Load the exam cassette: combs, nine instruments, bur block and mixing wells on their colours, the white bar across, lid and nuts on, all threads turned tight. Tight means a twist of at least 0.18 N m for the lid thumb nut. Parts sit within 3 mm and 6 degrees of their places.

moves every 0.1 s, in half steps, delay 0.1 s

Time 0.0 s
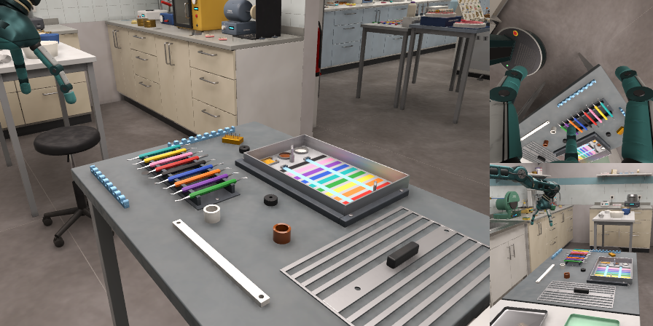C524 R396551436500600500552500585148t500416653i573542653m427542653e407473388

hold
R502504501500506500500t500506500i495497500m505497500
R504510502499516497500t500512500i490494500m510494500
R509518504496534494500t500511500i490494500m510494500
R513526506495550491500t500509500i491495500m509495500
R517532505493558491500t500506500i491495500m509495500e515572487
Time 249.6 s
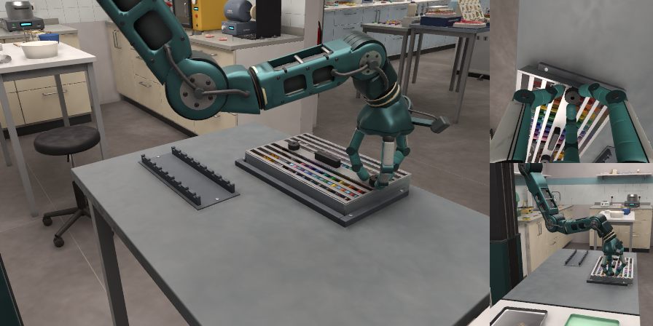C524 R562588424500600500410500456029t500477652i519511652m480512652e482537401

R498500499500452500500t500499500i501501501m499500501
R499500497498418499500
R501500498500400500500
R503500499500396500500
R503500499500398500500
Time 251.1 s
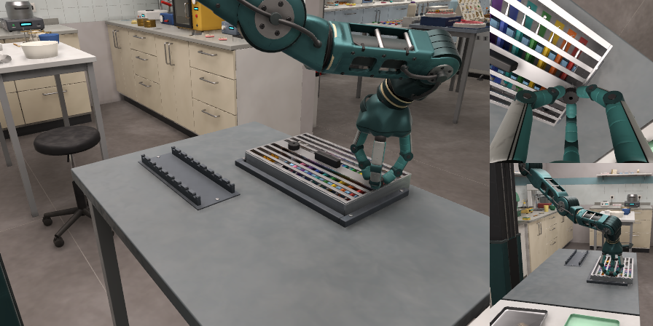C524 R562588424500600499549499413022t500480652i515509651m483510652e506517400

R500498500501598498500i493496497
R500498500501602498500
R500498500501602498500i492496496m510494495
R500498500500602500500t500507497i491495496m511493495
R499498502500602500500t500508497i489494495m513492494
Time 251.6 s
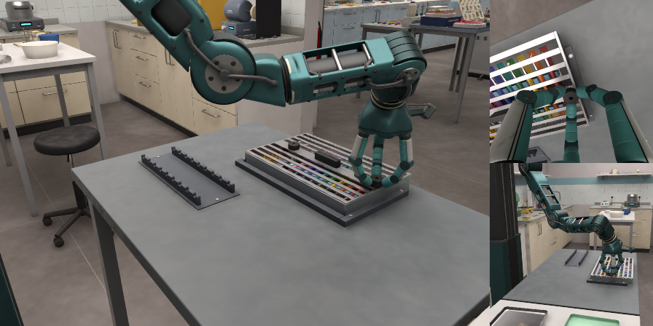C524 R562588423500600499462499407022t500480652i515509651m483510652e490533398

R499498502501602498500t500509496i489494494
R499498502501602498500m513492493
R501498503501580498500t500508496i488493494
R501498503501542498500
hold
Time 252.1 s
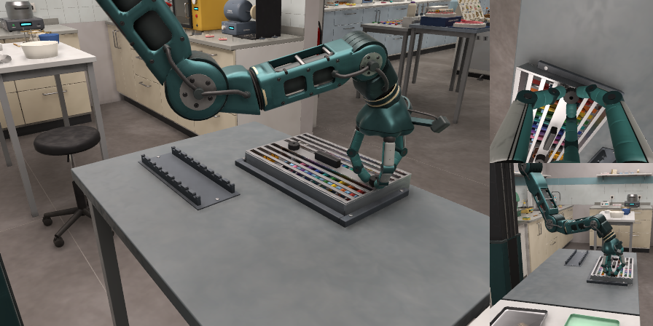C524 R562588424501600500410501456021t500481651i516509652m483510652e482538401

Rt500506497i490495495m511494495
Rt500507497i489494494m512493494
Rt500504498i494497497m506496497
Rt500501500i499500500m501500500
Rt500499500i501500500m499500500
R500498500t500498500i501501500m499501500
Rt500498500i501501500m498501500
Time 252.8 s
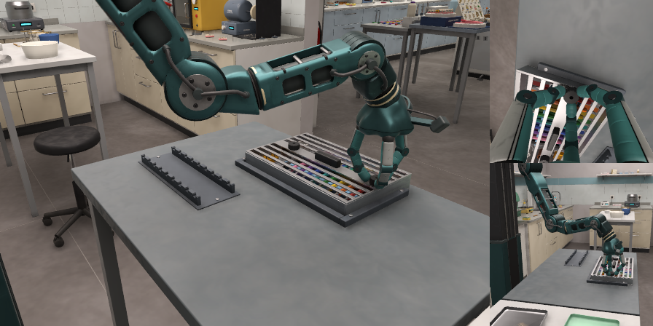C524 R562588424501600500410501456024t500480652i517510652m482511653e482538401

Rt500498500
Rt500499500
hold
R498500499499478502500
R498500499499440502500i502501500m499501500
R501500498499410502500t500499501
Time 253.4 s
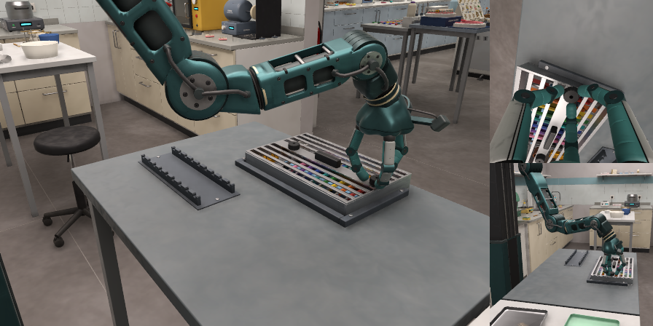C524 R561588424500600499420500440028t500478652i518511652m480512653e483537400

R501500498500400500500i502501500
R503500499500398500500i502501500
R502500501500398500500t500499500
R502500501502398501500
R500500500502398501500
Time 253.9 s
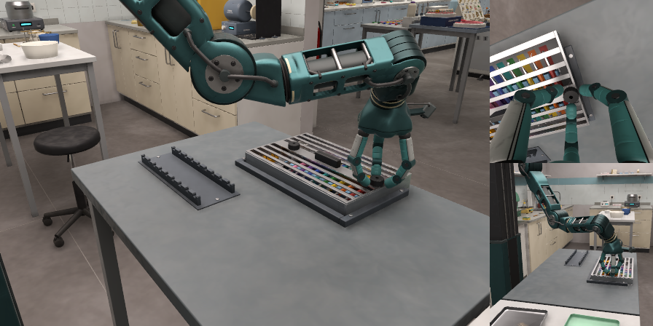C524 R562588424500600499498499400031t500476653i521512652m479512653e496528398

R501498498500402500500t500505500i496498500m505497500
R502498501500408500500
R502500501500420500500t500505500i496498500
R500500500500452500500t500502499i499499499m502499499
R500500500500490500500t500505497i495497497m507496496
